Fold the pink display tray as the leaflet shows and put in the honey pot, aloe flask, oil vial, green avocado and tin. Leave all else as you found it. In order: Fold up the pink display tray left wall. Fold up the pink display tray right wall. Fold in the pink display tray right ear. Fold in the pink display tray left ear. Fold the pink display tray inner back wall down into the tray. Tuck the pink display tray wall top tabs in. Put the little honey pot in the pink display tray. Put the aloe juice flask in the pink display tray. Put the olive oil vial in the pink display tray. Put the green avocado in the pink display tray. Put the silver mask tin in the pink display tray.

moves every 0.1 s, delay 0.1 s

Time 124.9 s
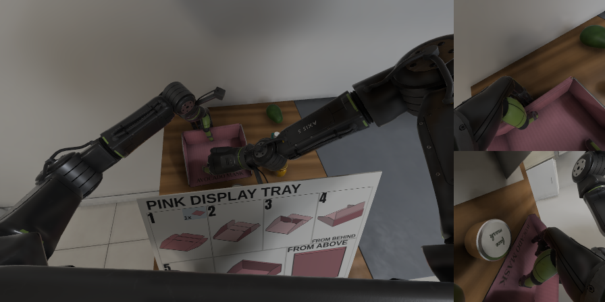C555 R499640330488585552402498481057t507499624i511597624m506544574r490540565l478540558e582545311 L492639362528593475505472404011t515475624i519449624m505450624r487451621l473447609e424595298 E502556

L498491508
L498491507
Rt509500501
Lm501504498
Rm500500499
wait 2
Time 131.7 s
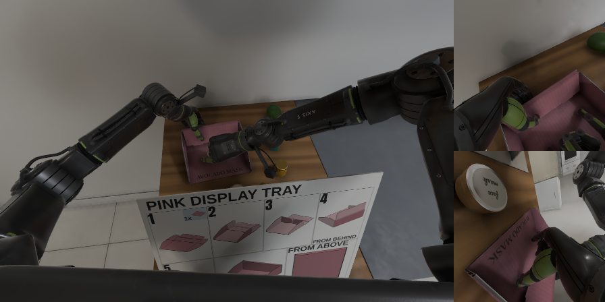C556 R498638340478584550408499461067t514491624i514603624m506544573r490541564l479539558e584546309 L481636361538590478505474404038t515480624i521427625m504427625r488426621l472425610e413595291 E502556

R503487497i501503500r500500502 L493499495501499498500
Rt500499500
Lt499499500
R500499499
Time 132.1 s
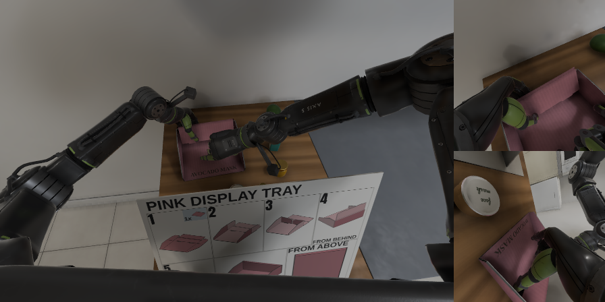C556 R499635340479584551408500462072t515487623i515605624m506544574r490541566l479539559e584543310 L479636360540589479505475403037t514478624i521426625m504426625r488426621l472425610e411596289 E502556

Lt499500500i500502500
Lt500501500
Ri501502500m500500503r500499501 Li501502500
Ri503502500m499501518r500496510l501499504
Ri504501500m498520540r499509538l501499523 L501499499
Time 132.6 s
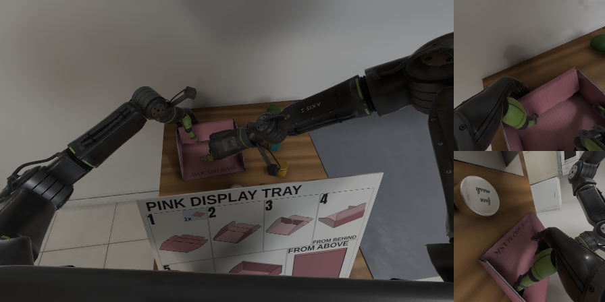C556 R499635340479584551408500462072t515488623i516605624m506544577r490540567l479539559e584542309 L479636360539589479505475403038t514480625i521427626m504426625r488426621l472425610e411596289 E502556

Ri504500500m498553544r496537553l497521545 Lt500500499
Ri503500500m499553529r498564541l491554540
Rl492559519 Lt501500499
Rm500517500l495541498 Lt501500500i499501499
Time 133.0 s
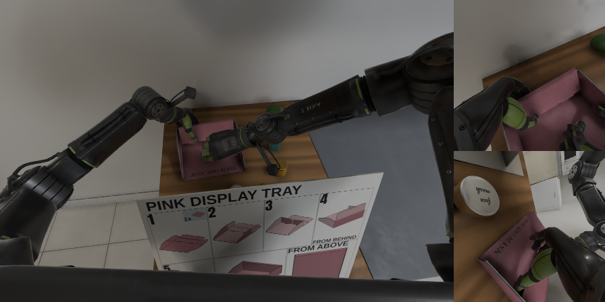C556 R499635339479584551408500462096t515488623i520602625m504594626r487587624l473575609e584542309 L479636360539589479505475403039t515481624i522427626m504426625r488426621l472425610e411596289 E502556

Rm500509500r500512498l500518493
R501498499499501500500t500504501i500498500m500495499r500500498l502491503 Li499502499r500503500l500502500
R503494501496506502500t500512501i500490500m500489500r500492499l502490504 Lt500494500i500504500m500501500r500506500l500505500
R504489502493512504500t500515501m500489500r500490499l500488503 Lt501488498i500507499m500503499
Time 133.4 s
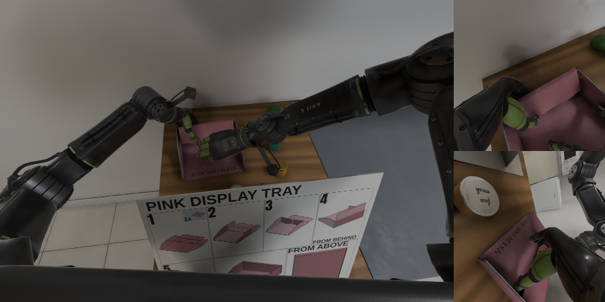C556 R499635339479584550407500462096t515489623i521601626m504603625r487603622l472597606e584542309 L479636360540589479505475403040t515481624i521427625m504426625r488427621l472425610e411596289 E502556

R505486503491515505500t500513500i500493498m500488500r500488500l499490500 Lt501484497i500509499m500504499
R505486503491515505500t500512500i500492499m500488500r500488500 Lt500489498i500507499m500502500
R506487503491515504500t500513500i500488500m500488500r500488500l500495498 Lt499495499m500502500l500503500
R506487502490515504500t500512500i500487500m500489500r500488500l500499499 Lt500499500i500504499
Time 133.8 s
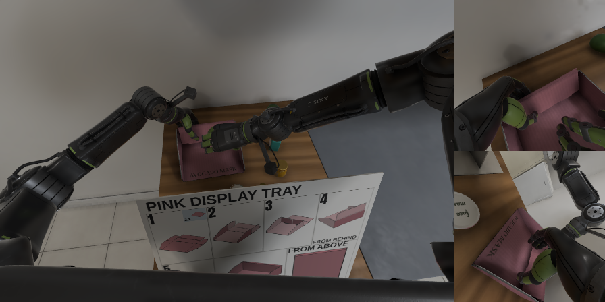C556 R501629341484589542402489485062t515508624i521587625m504584625r487585622l473579610e587538308 L479636360539589479505475403029t515474623i521431625m504430624r488432622l472430610e411596289 E502556

R505487502490516505500t500504500i500495500m500495500r500495500 Lt500500501i500503500l500503500
R505487503491516505500t500503500i500495500m500496500r500496500 Lt500500501i500502500
R506487504491515504500t500501500i500499500m500499500r500498500 Lt501500500i500501500m500500501
R506487504491515504500t500510498i500494499m500497499 Lm500499501
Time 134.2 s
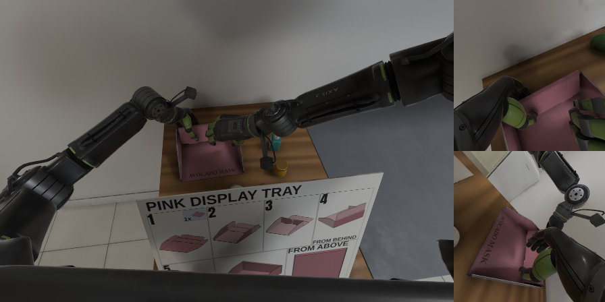C556 R503624342486594531402482511045t515516624i521577625m504576625r488577622l473578609e589533306 L479636360540589479505475403031t514476624i521431625m504431624r488432621l472433610e411596289 E502556

R505488504491515505500t500503500i500498500m500499500 Lt500501500
R504489505490515505500t501510499i500494500m500497500 Li500501500
R504490506490515504500t500497501i500502501m500501501
R503491507491515504500m500501500
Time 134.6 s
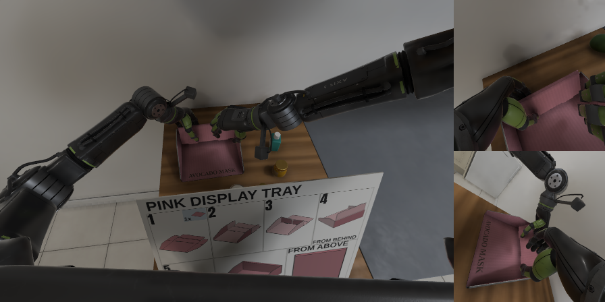C556 R505619344486597520409479536033t516524624i521572625m504573625r488576622l473578609e589529305 L479636361539589479505475403033t515478624i521431625m504430625r488432621l472433610e411596289 E502556

R502493508491515504500
R502494509491515504500
R501495510491516505500t500499500
R501496511491516505500
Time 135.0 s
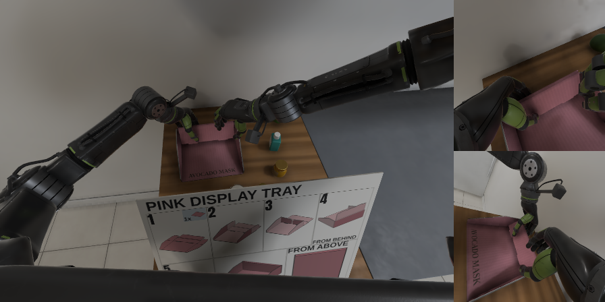C556 R506617348483598509421481559041t515519624i521575626m504575625r488576622l473578609e588527305 L479636360540589479505475403033t515478624i521431625m504430625r488432621l472433610e411596289 E502556

R500498512491515504500
R499498513491515504500
R499498513490515505500
R499498513491515505500
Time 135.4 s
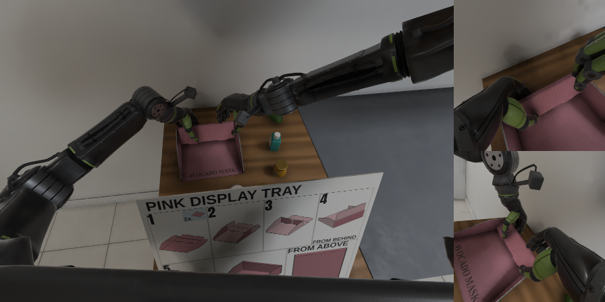C556 R505617353477597499439487578041t515519624i521575626m504575625r488576622l473578609e583524306 L479636360539589479505475403033t515478624i521431625m504430625r488432621l472433610e411596289 E502556

R500499513491515504500
R500500512491515504500 Lt500498500
R500501510491516504500 L500501498503499500500t500496500i500502500m500501500
R500504509491515504500 L500502498506498501500
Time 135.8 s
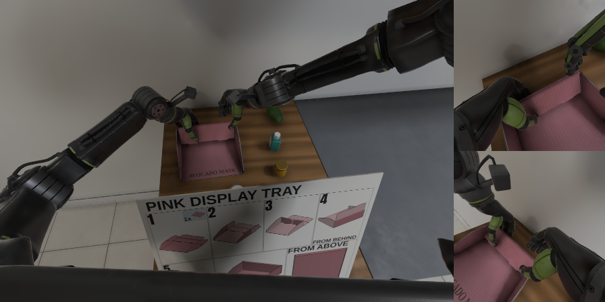C556 R505617359470595491459496591041t515519624i521575626m504575625r488576622l473578609e575522307 L479636360540589479505475403033t515478624i521431625m504430625r488432621l472433610e411596288 E502556

R500513508494510503500 L500503497507497501500i500503500l500501499
R500525508497506502500e491523509 L501503497508497501500i500502500
R501532504e500533510 L501503498507496502500t499499500l500501500
R501534501t500505500i500495500m500495500r500495500l500495500e509539508 L501503498507496502500
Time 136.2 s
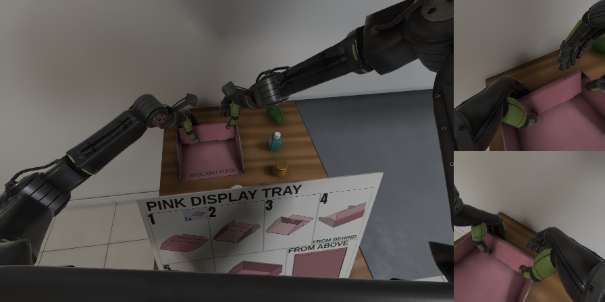C556 R504623363465593487472503596041t515519624i521575626m504575625r488576622l473578609e571526309 L479637360539591489509485402030t515476625i521432626m504431625r488432621l473434609e410598286 E502556

R502529499t500506499i500495499m500499500e513537505 L501504497508497501500t499500500i500500499
R502523498t500503500m500497500r500497500e509530503 L501503497507497501500
R500511499500500500500t500507499i500495499m500498500r500498500e503518502 L501501497504498501500
R500503499t500498500i501500500r500499500l500499500
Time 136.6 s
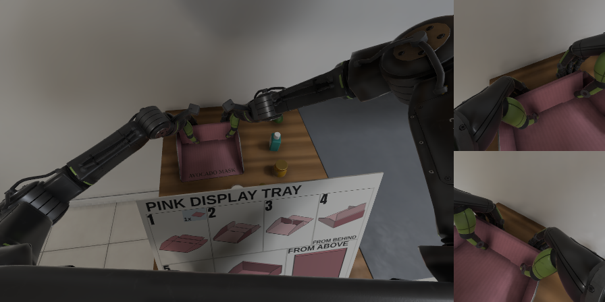C556 R504636363464593487472503596033t515524624i521570625m504572625r488571622l473573609e575541311 L479638360538593501514495401031t515477625i521432625m504431625r488432621l473434609e409600282 E502556

Rt500506499i500498500r500495500l500495500 L500501499501500500500
Rt501507499i500498500 Lt500498499i500502500
Rt501514497i500493499m500497499r500496500l500496500 Lt501489497i500506499m500502499
Rt501517495i500490497m500495498 Lt502479494i499511497m500505498r500502500l500501500
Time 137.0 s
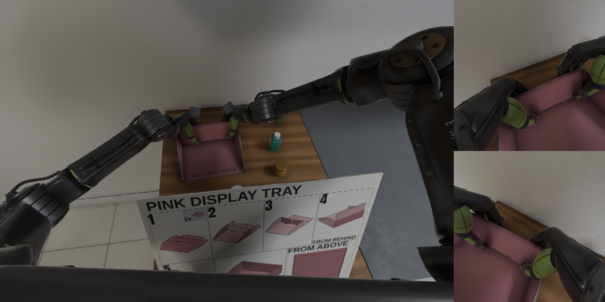C556 R504637363464593487472503596027t515527624i521569625m504570625r488567622l472569609e576543312 L479639360537593503514497401030t515476624i521432625m504431625r488433621l473434609e409601282 E502556

Ri500489497 Lt502473491i499515496m500507498r500503499
Rt501512496i499489497m500495499r500497500l500497500 Lt501481493r500505499
Ri499489497 Lt501484495i500515496m500506499r500506499l500502500
Rt501510497i499489497m500497500r500497500l500497500 Li499517495m500506499
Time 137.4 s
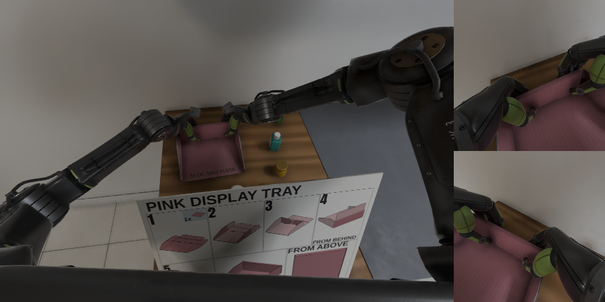C556 R504637363464593487472503596013t516537621i521564624m504564623r488564622l472566609e576543311 L479639360537593503514497401012t516463621i521437624m504436624r488436620l473435609e409601281 E502556

Rt501512496i500488497m500497500r500498500l500498500 Lt501483494i499517494m500507498r500504499
Rt501514496i500488497m500496500r500498500l500498500 Lt502481493i499517494l500502499
Rt501515495i500487496m500496499r500498500l500498500 Lt502480492m500506498
Rt501516494i499486495m500495498r500498500l500498500 Ll500501500
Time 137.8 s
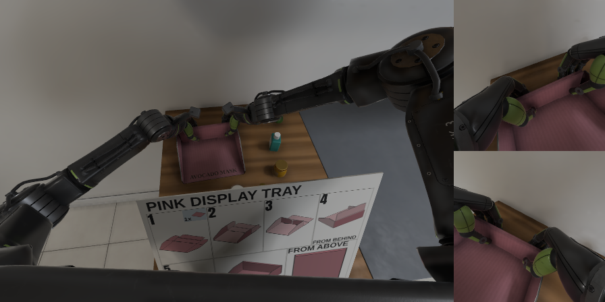C556 R504637363464593487473503596011t516537622i521562624m504562624r488562622l472564609e576543311 L479639360537593503514497401011t516464622i521439624m504439624r488439620l473437609e409601281 E502556

Rt501517493i499486495m500495498r500497500l500497500
Rt502517493i499486495
Rt502518493i500486495m500495498
Ri500486495 Lt501482493i499516494m501506498r500499501l500501500
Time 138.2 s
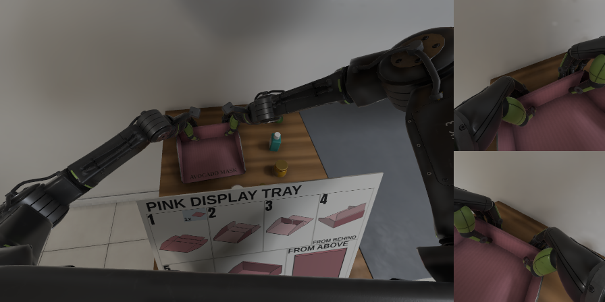C556 R504637363464593487472503596006t515539621i521560624m504560623r488559622l472560609e576543311 L479639360537593503514497401006t516462621i521441624m504440623r488440620l473438609e409601281 E502556

Ri499485495m501495498r500499500
Rt501517494i499485495m501495499r500498500l500499500 Lt501484494i499516494m500506498
Rt501517493l500498500 Lt501483493r500501500l500501500
Rt501519492i499485494m500494498r500498500 Lt501482493i500516494m500506498
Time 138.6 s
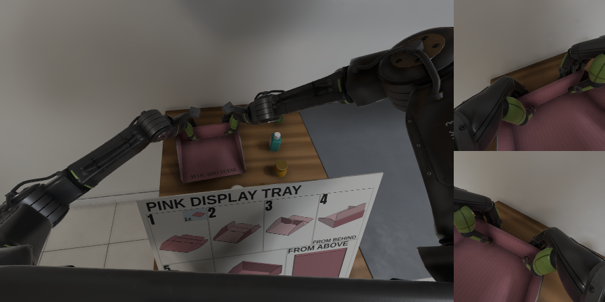C556 R504637363464593487473503596004t516540622i521559625m505559624r488558622l472559609e576543311 L479639360537593503514497401004t515461622i520442624m504442623r488440620l473439609e409601281 E502556

R501499498501500500500t502520492i499484494r500497500l500498500 Lt501481493i501516494l500501500
R501501497503502501500m500494498r501495498 L500499499504499501500
R501501496506505502500 L500500500508499501500t501485494i499513495m500505498
R501500497506504501500t502522491i499484494m500494498r500495498 L501500499508499501500t500495498i498504498m500502499
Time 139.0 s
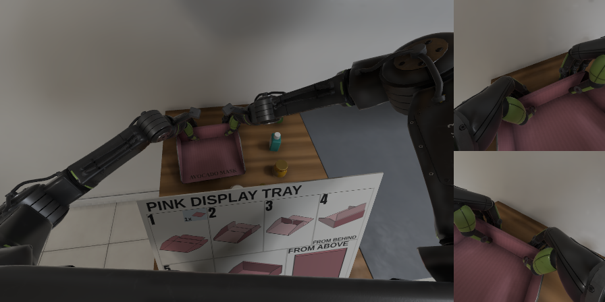C556 R504637363464593489474501596004t516539623i521558625m504558624r488556622l472557609e579546311 L479639360537593505515500401004t515462623i522443625m504443624r488441620l473440609e409601281 E502556

R501500498505502501500 L501500499506498501500t500501500i499498500m500499500r500499500l500498500
R500501499503501501500 L501500499504498501500t500503500i500497500m500497500r500496500l500496500
L500499499t500505500i500495500m500495500r500494500l500494500
L501498500501499500500t500514501i500487501m500487501r500490501l500490500
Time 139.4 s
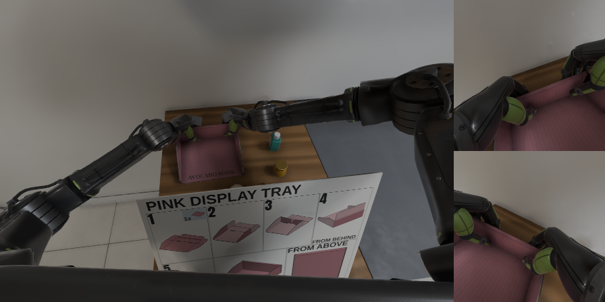C556 R504637363462592498478493597004t516539623i522558625m504557624r487556622l472557609e586554309 L479639360535592515517509402009t515464623i520440625m504440624r488438620l473437609e409603278 E502556

L501496500r500491501l500490500
L501492499r499493501l499492500
R501500499 L500486499t500504501
L500477500501500500500e495491507
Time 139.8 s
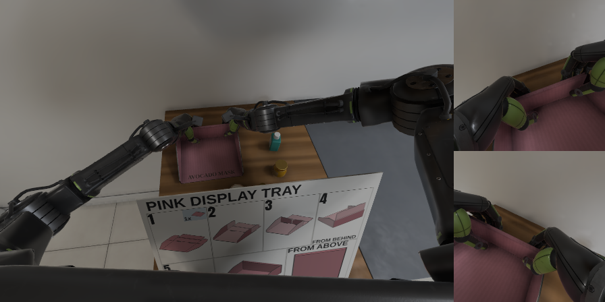C556 R504637363462592498478493597004t516539623i522558625m504557624r487555622l472557609e586554309 L479638360535592515517510402033t515477624i520429626m504428625r488429621l473427609e409603278 E502556

L499468500502500500500l500499500
L499466501
Rt501522490m500494496 L500471503
L499481509
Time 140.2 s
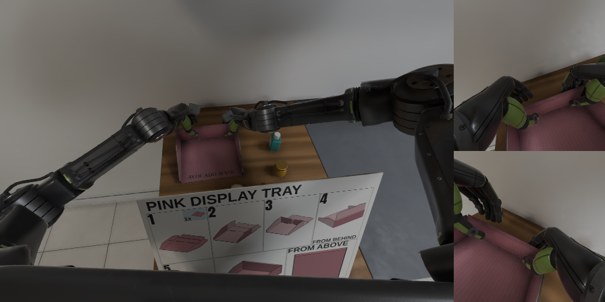C556 R504637363462592498478493597004t516539623i522558625m504557624r487555622l472557609e586554309 L479624361535592517518512402036t515479625i520428626m504428625r487427621l473425609e407598283 E502556

L498491514
L499501511
L500508505
L500513501
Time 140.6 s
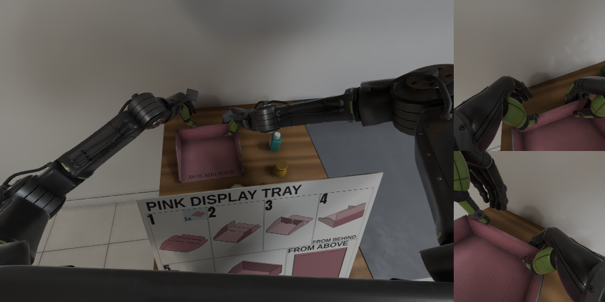C556 R504637363462592498478493597004t516539623i522558625m504557623r487555622l472557609e586554309 L478622366535592517518511402036t515479625i520428626m504428625r487427621l473425609e408597285 E502556

L500512500
L500507499
hold
Lt498501500
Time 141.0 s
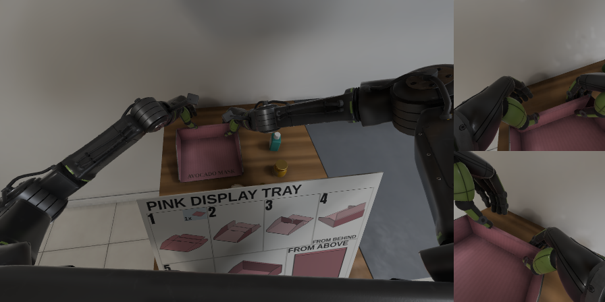C556 R504637363462592498478493597004t516539623i522558625m503557623r487555622l472557609e586554309 L478625367536592517517512402035t516478624i520428626m504428625r487427621l473425609e409599284 E502556

R500500499t500521491i498483493r501496498
Rt500516494i498487495m501495498r501497499
Rt500506498i499496498m500498499r500499500 Lt497502500
Rt500499500i501501500m500501500r500501500l500501500
Rt500497500i501503500m500503500r500503500l500504500 Lt497502501
Rt500495500i501505500m500505500r500504500l500506500
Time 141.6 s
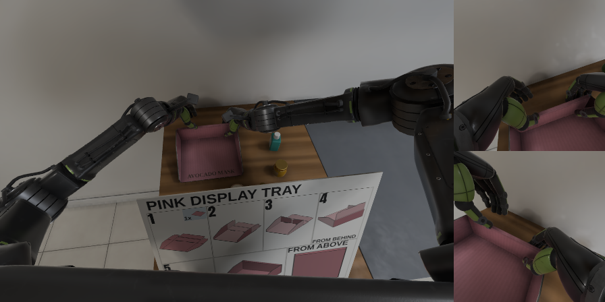C556 R504637363462592498478493597008t516537623i522561625m504559624r487557622l472558609e586554310 L478625367536592517518511402035t516478624i520428626m504428625r487427621l473425609e409599284 E502556

Rt500481501i500513500m500516501r500520499l500519500 Lt496502501
Rt500470500i499523500m500528501r500526500l499525501
Rt500466501i499530501m500533502r500532500l500528498
Ri499522500m500522500r501520500l500521496 Lt496504501
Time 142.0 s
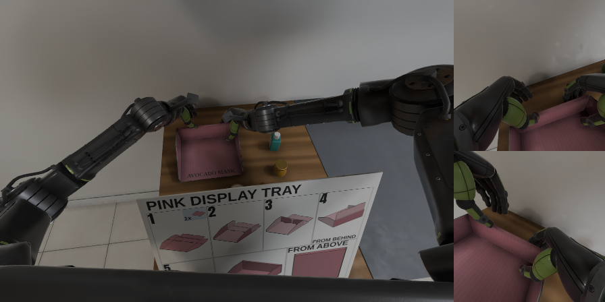C556 R504638363462592498478493597063t516508625i522585626m504587626r487585622l471586610e586554309 L478625367536592517518511402035t516477624i520428626m504428625r487427621l473425609e409599284 E502556

Rt499487500i499513499m500511500r500514499l501512496
Rl501506497 Lt496504500
hold
Ri500501500
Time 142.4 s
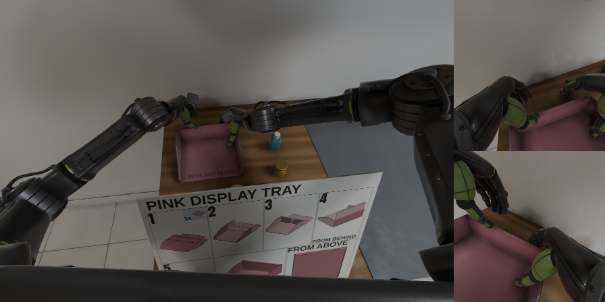C556 R504637363462592498478493597088t515495625i521598625m503598626r487598622l473596606e586554309 L478625367536592517518511402036t516479624i520428626m504428625r487427621l473425609e409599284 E502556

Lt496503500
R500497499
R499487499
R499475499
R499465499 Lt495502500
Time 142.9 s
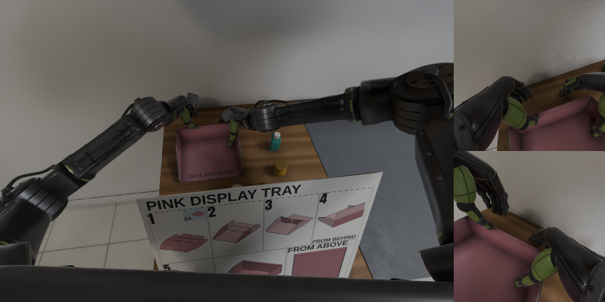C556 R504634363462592498478493597088t515495625i521598625m503598626r487599621l473596607e586550309 L478625367536592517518511402037t515479624i520428626m504428625r487427621l473425609e409599284 E502556

R501462500500501500500e500464498 L500503498
R508460501e503461495 L496493496
R518460503500502500500e513466490 L494482494t496502501
R532472505500508500500e523485488 L504473492500504500500t500500501
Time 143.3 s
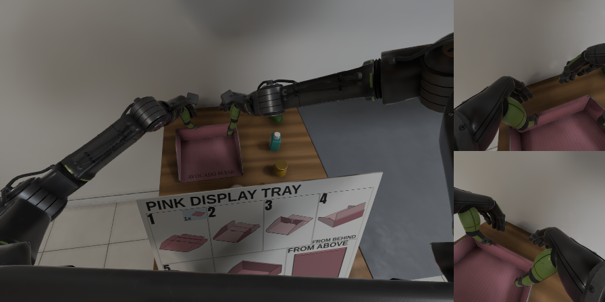C556 R505619363462592499479493598088t515495625i521598625m503598626r487599621l473596607e587538308 L477624366535592517518511402037t512480624i520428626m504428625r487427621l473425609e408598284 E502556

R543486507500515500500 L519475487499509500500t503498500
R549494509500517500500 L533485483499513500500t504498500i501500500
R550496511500517501500 L543496480498516499500e513499512
R549497511500517500500 L547500479497518499500e516500513
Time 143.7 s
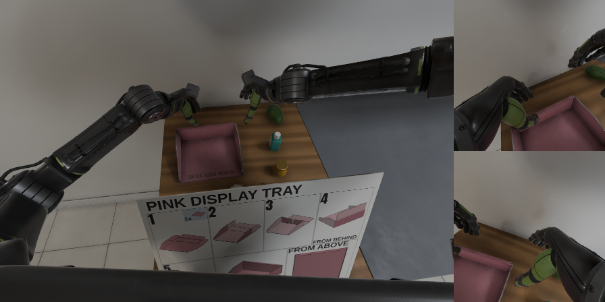C556 R525611368462592507501493600088t515495625i521598625m503598626r487599621l473596607e602535300 L487615360538592510503509400037t514479625i521428626m504428625r487427621l473425609e410595288 E502556

R548497511500517500500 L547501478497518499500e519501513
R547497510500517500500e519508488 L546501478497518498500
R546497510500516500500e518509488 L546500478497519498500
R539497508500513500500 L547500477497519498500
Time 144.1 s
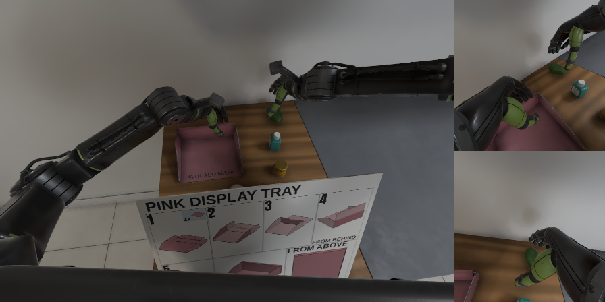C556 R546610373465592516527493596088t515495625i521598625m503598626r487599621l473596607e611538294 L507616350540591494476505403036t515479625i521428626m504428625r487427621l473425609e419596294 E502556

R528497506500510500500 L546500478497518498500
R514498502500506499500 L545500478497517498500
R503499500 L544500479498517499500
R499499499 L536501482498514499500
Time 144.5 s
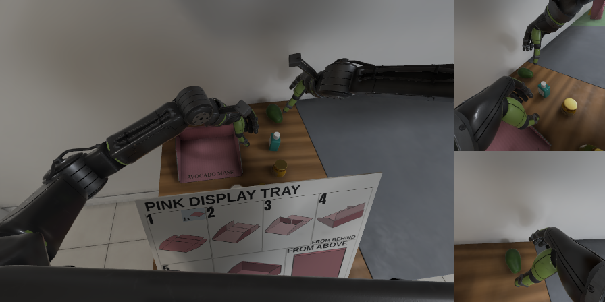C556 R556610376467592520538493592088t515495625i521598625m503598626r487599621l473596607e613538292 L525617341539590481453501412036t515479625i521428626m504428625r487427621l473425609e428596298 E502556

L526500487498510499500
L514499492499506499500
hold
hold
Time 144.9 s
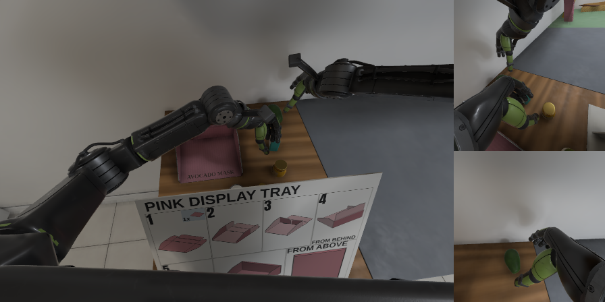C556 R556610376468592521539493592088t515495625i521598625m503598626r487599621l473596607e613538292 L538618335535589472439499421036t515479625i521428626m504428625r487427621l473425609e437596301 E502556

L498499499
hold
hold
R499498499
R498498499 L498498498
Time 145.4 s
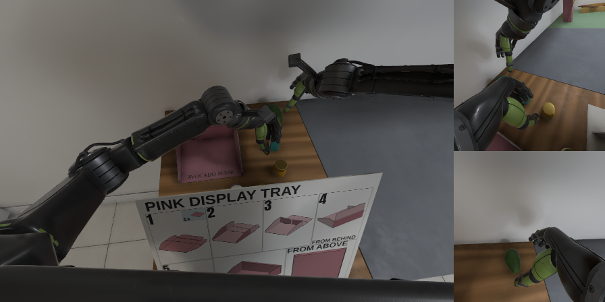C556 R556610376468592520538493592088t515495625i521598625m503598626r487599621l473596607e613538292 L538618335536589472439500420036t515479625i521428626m504428625r487427621l473425609e437596301 E502556

hold
R498499499
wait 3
Rt500498500i501502500m501502500r500493500l499502499
Rt500496499i502505500m502504500r501466493l501483504
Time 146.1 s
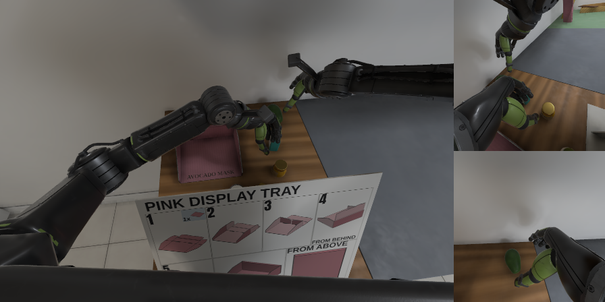C556 R556610376468592521538493592088t515495625i521598625m503598626r487599621l473596607e613538292 L537617335536589472439500420036t515479625i521428626m504428625r487427621l473425609e437596301 E502556

Rt501494499i502506499m502506500r502447471l505453493
Rt501495499i502504499m502506500r503454454l507446466
Rr502478455l503467451
Rl501492464
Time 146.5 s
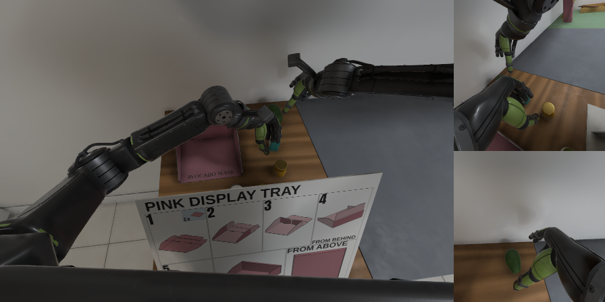C556 R556610376468592520538493592096t515489623i523605625m506604626r489545592l478546598e613538292 L537617335536589472439500420036t515479625i521428626m504428625r487427621l473425609e437596301 E502556

Rr500500491
Rr500500498l500501495
Rr500500499l500501497
Lt500501500i500497500m500499500
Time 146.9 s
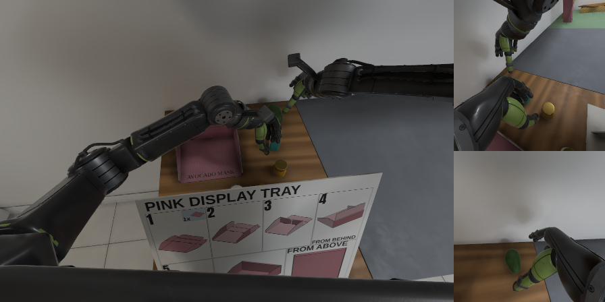C556 R556610376468592521538493592096t516488623i524605624m506606626r490540567l478539561e613538292 L537617335536589472439500420036t515479625i521428626m504428625r487427621l473425609e437596301 E502556

Lt500509501i500489502m500493502r501506498l500502500
Lt500520501i501477501m501482502r501522485l503517495
Lt500525499i502476499m502473500r502531465l506531480
Lt500524497i502479497m502474499r502523456l506532459
Lr501509467l501517460
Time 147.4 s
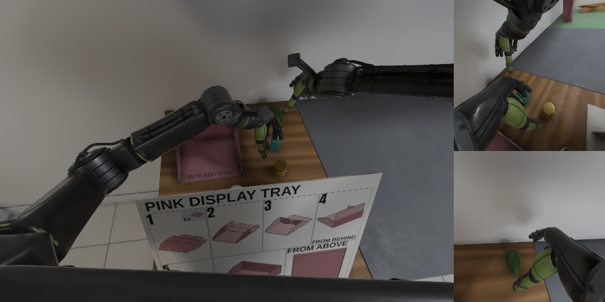C556 R556610376468592520538493592096t516488623i524605624m506606626r490540566l478539560e613538292 L537617335536589472439500420083t515501625i523403626m505405627r489456594l478452595e437596301 E502556

Lm501493499r501502484l501504477
Lr501501493l501499492
Lr500500495l501499496
Lr500499496
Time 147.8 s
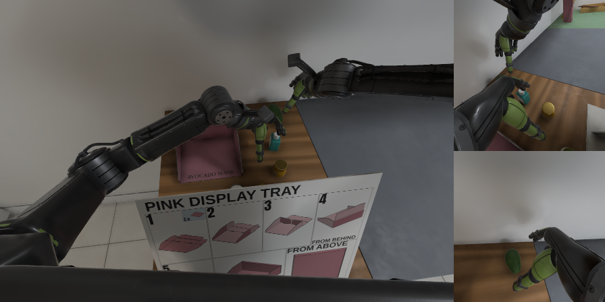C556 R556610376468592520538493592096t516488623i524605624m506606626r490540566l478539560e613538292 L537617335536589472439500420096t515512623i524395624m506394625r490461569l479462562e437596301 E502556

Lr500499499l500500498
Lr500499499
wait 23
Rt499512501i500488501m500492499 L504508495t500492502i500511501m500509500
Rt499516501i500485501m500488499 L509519492t500488502i500515501m500512500
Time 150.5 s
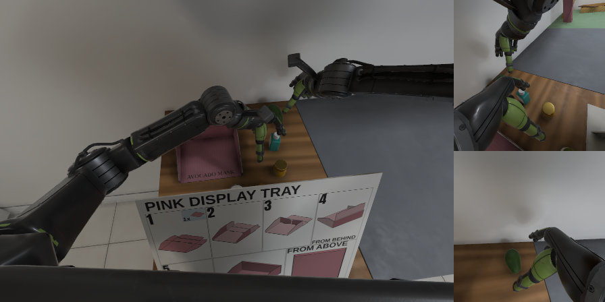C556 R556610376468592520538493592096t516488623i524605624m506606626r490540566l478539560e613538292 L537617335536589472439500420096t515513623i524394624m506393625r490459566l479461560e437596301 E502556

Rt500514501i500487501m500489500 L512526489t500489501i500513500m500512500
Rt500506500i500496500m500487500 L512528489t500489500i500504500m500511500
Rt500505500i500496500m500494500 L511527489i500504500m500505500
Rt500504500m500495500 L509524491t500493500i500505500m500509500
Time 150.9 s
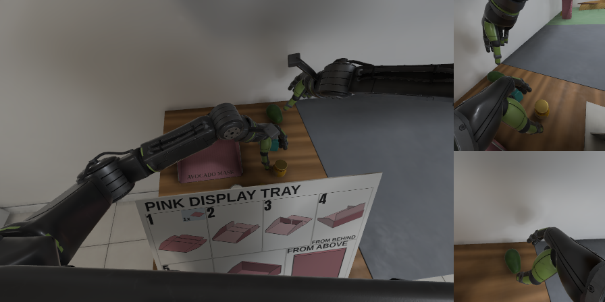C556 R556610376468592520538493592070t515505625i524590626m506589625r490540566l478539560e613538292 L543630330535589472439500421072t515497625i524410625m506410625r490459566l479461560e441603296 E502556

Ri500496500m500497500 L508522492t500491500m500505500
Rt500505500i500498500m500496500r500500499l501500499 L507520493t500497500i500505500m500505500
Rt500499500i500501500m500499500r500501500 L504511495t500497500i500505500m500505500
Rt500507500i500496500m500496500r500501499l500500499 Lt500497500
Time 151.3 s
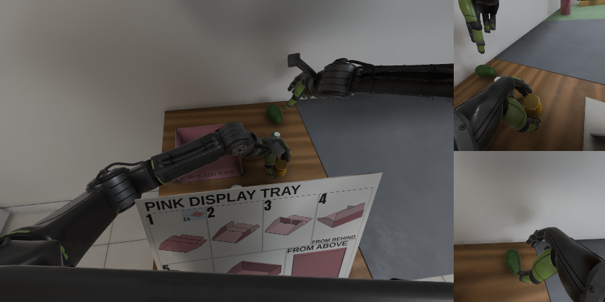C556 R556610376468592520538493592061t515510625i524586626m506585625r490540566l479539560e613538293 L547639327535589472439499421059t515490625i523416625m506416626r490459566l479461560e444606293 E502556

Rt500499500i500499500m500501500r500500501
Rm500501500 Li500502500m500502500
Rl500500501 Lt501490499i500507500m500506499r500500498l500499498
Lt500496500i500505500m500505500r500501500l501500500
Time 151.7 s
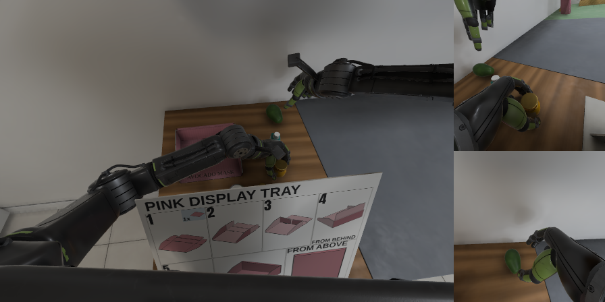C556 R556610376468592521538493592061t515509625i524585626m506585625r490540567l478539559e613538293 L547639327535589472439500421048t515485625i523421625m506422625r490459565l479461559e444606293 E502556

Lt500496500i500505500m500505500r500500501
Rr500500499 Lt500497500i500505500m500505500l500500501
Lt500496500i500505500m500505500
Lt500501500i500505500m500499500
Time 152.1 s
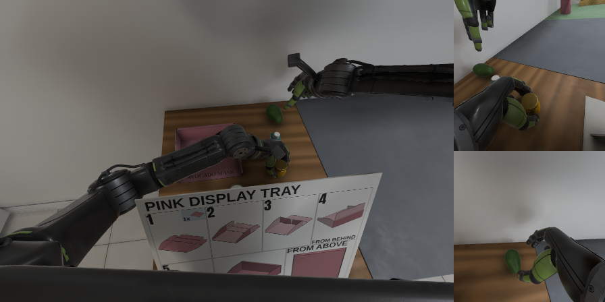C556 R556610376468592520538493592061t515509625i524585626m506585625r490540566l478539560e612538293 L547639327535589472439500421040t515482625i524427625m506426625r490460566l479461560e444606293 E502556

Lt500493499i500503500m500503499r500500499
Lt501482496i499506498m500508497r500500497l500500497
Lt502476494i499509497m500511496l501500497
Lt501481496i499508498m500509498r500500497
